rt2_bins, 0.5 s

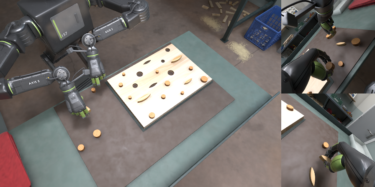R 448 -244 89, 3 -1 -100, 94 -33 3, 9, tips 15 36 123, 24 60 125, 6 60 125, -10 40 58, -21 40 53. L 352 -82 89, 3 -2 -100, -84 54 -4, 22, tips 16 -30 124, 24 -68 125, 6 -66 124, -10 -40 58, -21 -39 53. Base. Camera 921 -352 937, -34 38 -86, 74 67 0

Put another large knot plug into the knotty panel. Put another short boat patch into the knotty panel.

0 157 214 129 128 127 135 255 127 124 130 128 130 129 128 130 129 128 129 127 128 128 127 149 219 130 129 128 152 235 128 129 128 128 128 128 128 128 128 127 127 127 127 127 126 128 128 128
